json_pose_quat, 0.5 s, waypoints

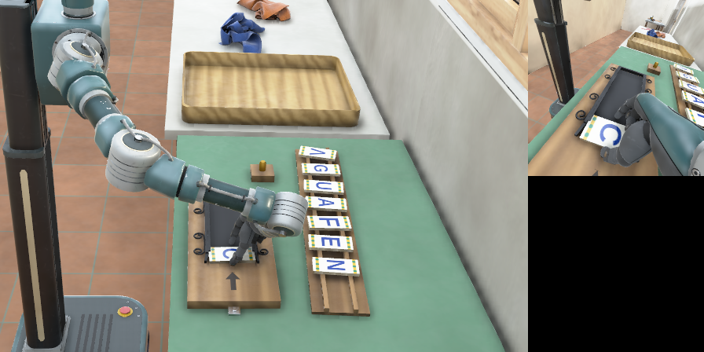R 418 -432 37, -41 4 -91, 0 100 4, 37, tips 15 11 125, 15 81 125, 6 44 66, -10 42 58, -22 41 53. Base. Camera 312 -1788 1029, 10 86 -51, 99 -8 6
{"arm": {"position": [0.418, -0.432, 0.037], "rotation": [0.211, 0.003, -0.977, -0.021], "gripper": 0.037, "thumb": [0.015, 0.011, 0.125], "index": [0.015, 0.081, 0.125], "middle": [0.006, 0.044, 0.066], "ring": [-0.010, 0.042, 0.058], "little": [-0.022, 0.041, 0.053]}, "base": [0.000, 0.000, 0.000]}

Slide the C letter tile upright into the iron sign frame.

{"arm": {"position": [0.418, -0.413, 0.037], "rotation": [0.213, 0.000, -0.977, -0.012], "gripper": 0.036, "thumb": [0.016, 0.012, 0.125]}, "base": [0.000, 0.000, 0.001]}
